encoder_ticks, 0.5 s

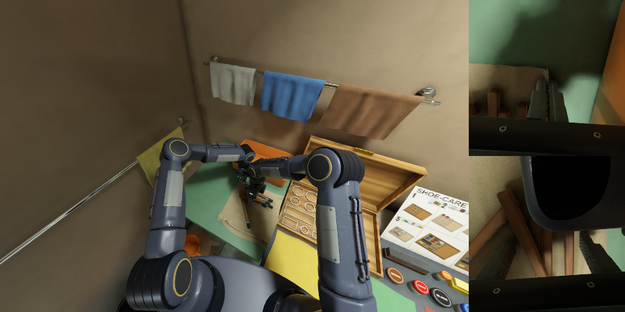R joints -25 62 3 85 -29 46 -26, 483 31 20, 0 0 -100, 97 -26 0, 81. L joints 14 69 41 76 -67 67 -58, 563 103 13, 0 0 -100, 96 -26 0, 2. Torso joints 580. Base. Head 15 45. Camera 52 22 737, 68 18 -71, 26 -97 0
1767,2758,2077,3011,1720,2569,1747,81,2203,2830,2509,2918,1289,2805,1391,2,580,0,0,2048,2218,2561

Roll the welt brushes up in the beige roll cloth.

1771,2759,2077,3017,1718,2555,1748,77,2203,2833,2507,2917,1287,2804,1391,3,580,0,0,2048,2219,2560
